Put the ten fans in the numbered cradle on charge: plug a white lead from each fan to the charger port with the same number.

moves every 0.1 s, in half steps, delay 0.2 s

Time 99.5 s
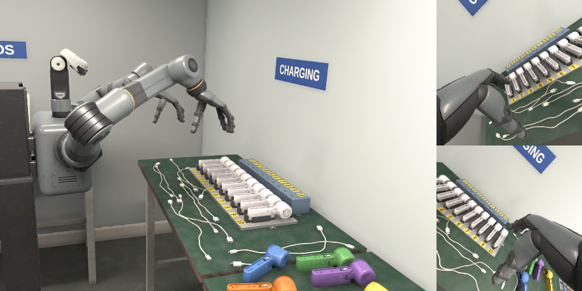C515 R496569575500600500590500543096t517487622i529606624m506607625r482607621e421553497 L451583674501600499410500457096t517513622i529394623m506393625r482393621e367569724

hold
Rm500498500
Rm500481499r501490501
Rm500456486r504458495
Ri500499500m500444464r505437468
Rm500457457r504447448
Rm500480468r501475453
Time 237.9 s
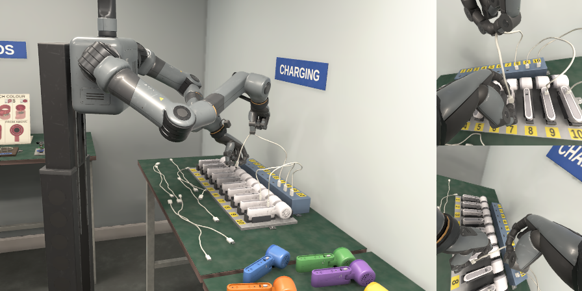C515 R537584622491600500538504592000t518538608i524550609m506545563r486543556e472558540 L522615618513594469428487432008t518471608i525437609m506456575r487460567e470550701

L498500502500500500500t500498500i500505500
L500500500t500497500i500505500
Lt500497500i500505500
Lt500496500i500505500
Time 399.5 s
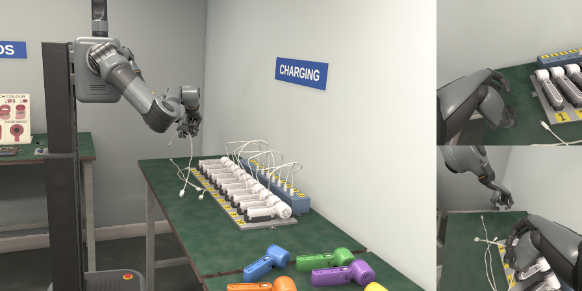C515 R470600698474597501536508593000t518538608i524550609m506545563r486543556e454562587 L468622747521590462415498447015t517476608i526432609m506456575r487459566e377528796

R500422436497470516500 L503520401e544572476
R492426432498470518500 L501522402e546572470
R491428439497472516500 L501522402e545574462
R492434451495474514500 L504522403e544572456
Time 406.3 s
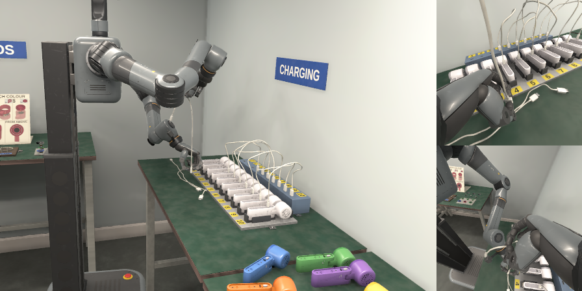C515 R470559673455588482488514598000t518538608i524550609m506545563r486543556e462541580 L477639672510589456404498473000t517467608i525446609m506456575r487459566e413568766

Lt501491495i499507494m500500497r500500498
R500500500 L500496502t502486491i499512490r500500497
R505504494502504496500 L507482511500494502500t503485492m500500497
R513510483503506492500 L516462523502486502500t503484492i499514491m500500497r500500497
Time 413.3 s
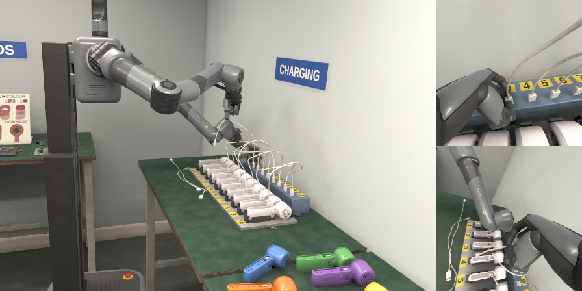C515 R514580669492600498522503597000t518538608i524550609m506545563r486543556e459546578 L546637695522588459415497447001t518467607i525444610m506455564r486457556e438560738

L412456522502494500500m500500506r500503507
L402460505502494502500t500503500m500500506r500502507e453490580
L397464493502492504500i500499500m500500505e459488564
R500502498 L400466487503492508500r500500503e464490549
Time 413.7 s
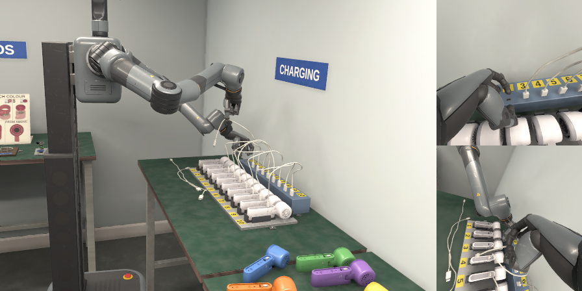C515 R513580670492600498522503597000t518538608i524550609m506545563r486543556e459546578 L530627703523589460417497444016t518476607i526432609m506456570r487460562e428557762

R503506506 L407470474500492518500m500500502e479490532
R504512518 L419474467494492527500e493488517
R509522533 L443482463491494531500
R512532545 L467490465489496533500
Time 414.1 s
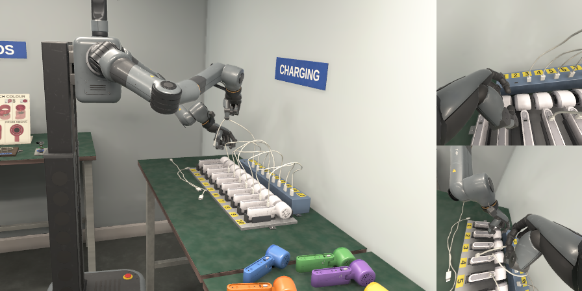C515 R514581670492600498522503597000t518538608i524550609m506545563r486543556e459546579 L512620700520590462421492440016t518476607i526431609m506456574r487460566e423556769

R515538553 L485496471490498527500
R515538553 L496498480493500517500
R512532545
R509522535 L498498496500500502500
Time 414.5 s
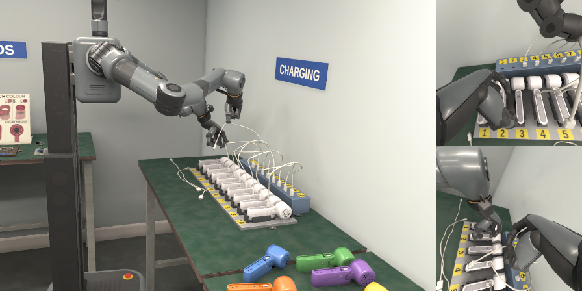C515 R516587679492600498522504597000t518538608i524550609m506545563r486543556e462549586 L503618693502590456427472438016t518476607i526431609m506456574r487460566e425554768

R504516524 L498498498
R503510514
hold
hold
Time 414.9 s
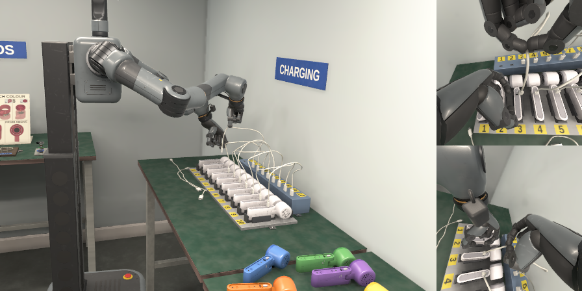C515 R518593687492600498522504597000t518538608i524550609m506545563r486543556e465551595 L502618692499590455428469438016t518476607i526431609m506456574r487460566e426554767

hold
hold
hold
hold
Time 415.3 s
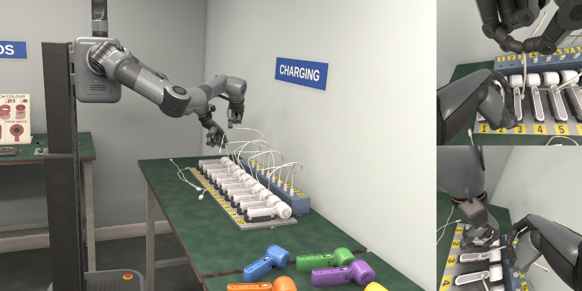C515 R518593688492600498522503597000t518538608i524550609m506545563r486543556e465551595 L503618692499590456428469438016t518476607i526431609m506456574r487460566e426554767

hold
hold
hold
hold
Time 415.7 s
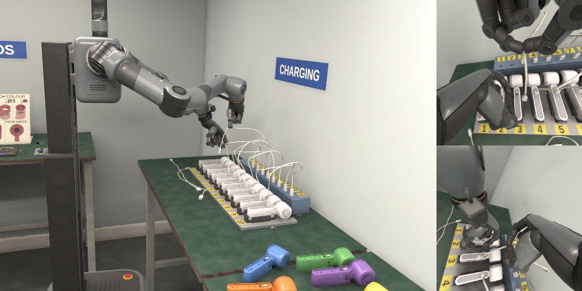C515 R518593688492600498522503597000t518538608i524550609m506545563r486543556e464551595 L503618692499590455428469438016t518476607i526431609m506456574r487460566e426554767

hold
hold
hold
L510506475505506488500t500498500i500503499
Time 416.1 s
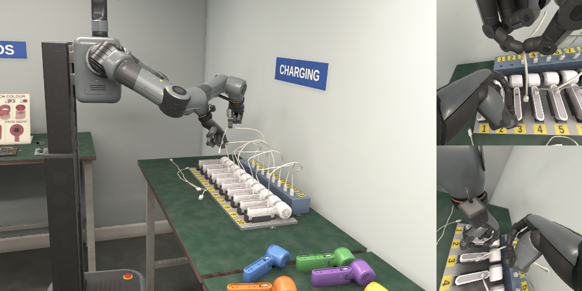C515 R518593688492600498522503597000t518538608i524550609m506545563r486543556e464551595 L502618692499590455428469438016t518476607i526431609m506456574r487460566e426554767

L520512452510510477500t500495500i500506499
L518510454514512471500e515514469
L510504473514512471500i500505500
L503500492509508483500i500504500
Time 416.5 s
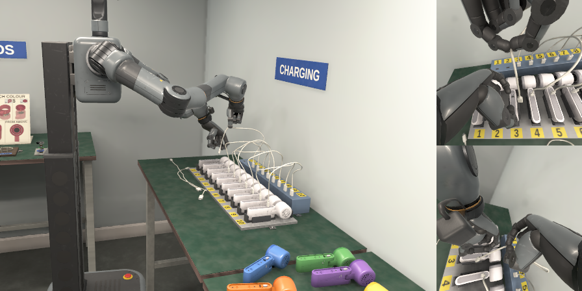C515 R518593688492600498522504597000t518538608i524550609m506545563r486543556e465551595 L505619686507591460422480441011t518474607i526435609m506456574r487460566e428557762

L500500498t500498500i500504500
L498500502500500498500t500498500i500505500
Lt500497500i500504500
R500500500 L500500500t500497500i500504500
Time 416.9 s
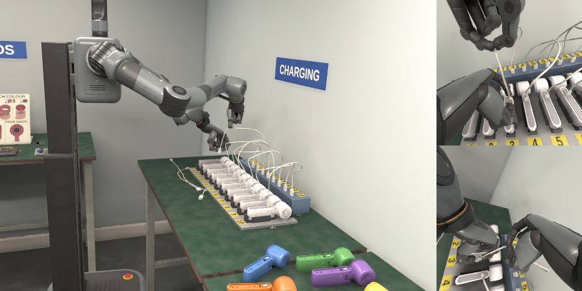C515 R518593688492600498522503597000t518538608i524550609m506545563r486543556e464551595 L506619684515592464418491444006t518471607i525440609m506456574r487460566e428557762

Lt500496500i500505500
Lt500496500
Lt499496500i499505500
Lt500498499i500502499
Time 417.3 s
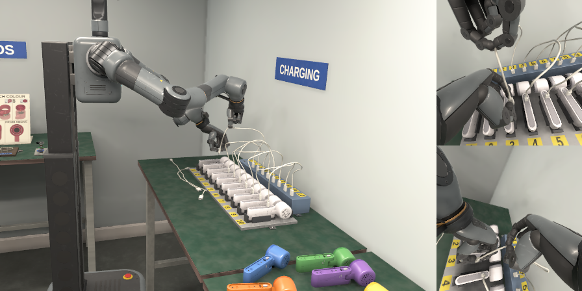C515 R518593688492600498522503597000t518538608i524550609m506545563r486543556e465551595 L506619684516592464418492444000t518467607i525446609m506456574r487460566e428557762

Rt502514492i499487490m500500501r500500501 Lt501493496i500506495m500500498r500500498
Rt501506496i500497495m500499505r500499505 Lt502488493i499510492m500500497r500500497
R502500498t500496499i501508499m500500506r500497507 L500500498t502487493i499511492
Rt500493500i501512500m500498508r500499505 Lt502487494i499512493m500500497r500500497
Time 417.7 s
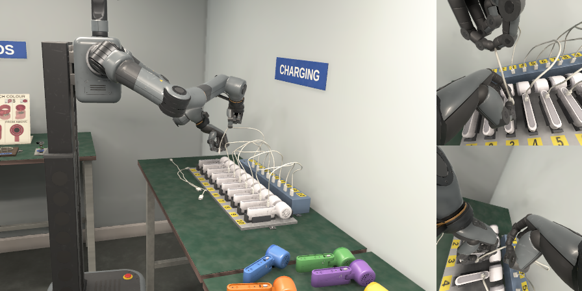C515 R518593688492600498522503597000t518538608i524550609m506545564r486543557e465551595 L506619684516592464418492444000t517466607i524447608m506456574r487460565e428557762

Rt500491501i501512501m500500507r500500506 Lm500500497r500500497
Rt500494501i501506501r500500505 Lm500500497
Rt500498500 Lm500500497r500500497
Rm500500501
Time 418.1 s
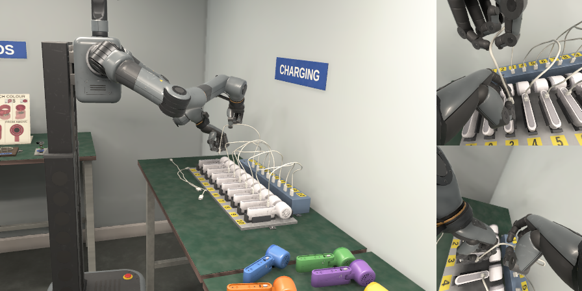C515 R519593688492600498522503597005t518531607i525562609m506544573r487541564e465551595 L506620684515592464418492444000t517465607i524448609m506456570r487460562e428557762

R499494494 L503506508i499512492m500500497r500499497
R501480484 L512520519500502496500
R501464466 L519536530501504494500m500500497r500499498
R498446450 L521548536501504492500
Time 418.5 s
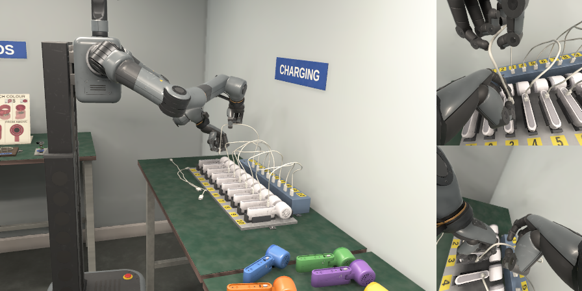C515 R519592687492600498522503597006t518530607i525562609m506544575r487540567e464551593 L507620685516592464418492444000t517465607i524448609m506456566r487459558e428558762

R493442440 L519550532501504492500e490510501
R491444441 L512546523501502494500m500499499r500498499
R492458453 L507534513
R493472468 L505524506500500498500
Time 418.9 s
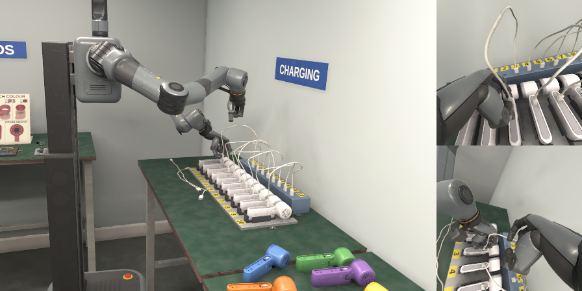C515 R518581676492600499522503597006t518530607i525562609m506544575r487540567e462546584 L512631692519591465416497446000t517465607i524448609m506456564r487459557e425560762

R497484484 L502514504
hold
hold
hold
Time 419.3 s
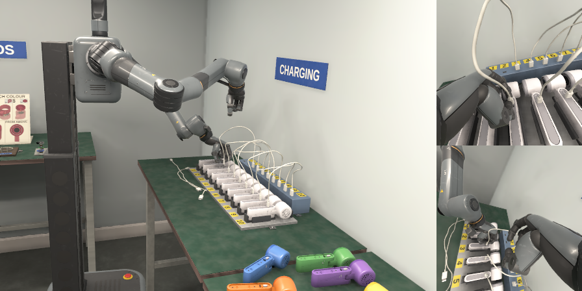C515 R517576670492600499522503597006t518530607i525562609m506544575r487540567e461544580 L512635693521591465415498447000t517465607i524448609m506455563r486457556e425562761

hold
hold
L500504498
L498506498502500502500
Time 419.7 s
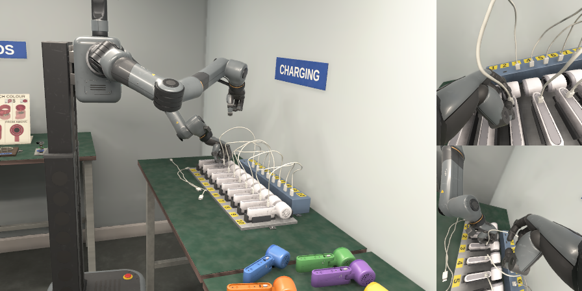C515 R517576670492600498522503597006t518530607i525562609m506544575r487540567e461544580 L512635693521591465416498447000t517465607i524448609m506455563r486457556e424562761

R498500498 L498508498t503486493
L500506498502500500500
L500508500502500500500
L500508500
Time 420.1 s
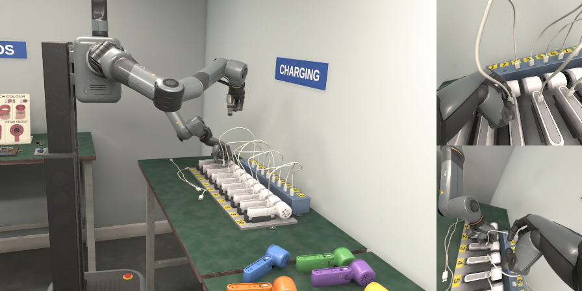C515 R517576670492600498522503597006t518530607i525562609m506544575r487540567e461544580 L512636693520592465416498446000t517465607i524448609m506455563r486457556e425562761

L500510498
L500512498
hold
R502500500
